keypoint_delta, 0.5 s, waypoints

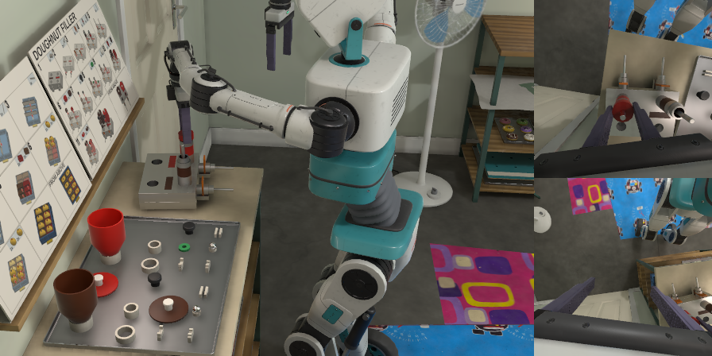R 44 830 2086, 0 100 0, -37 0 -93, 128. L -234 978 1850, 1 100 -1, 23 -1 -97, 45. Base. Camera 1128, 0 52 85, 100 -1 0

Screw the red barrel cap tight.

R500501500 L501500500445501525555499475 B500500500
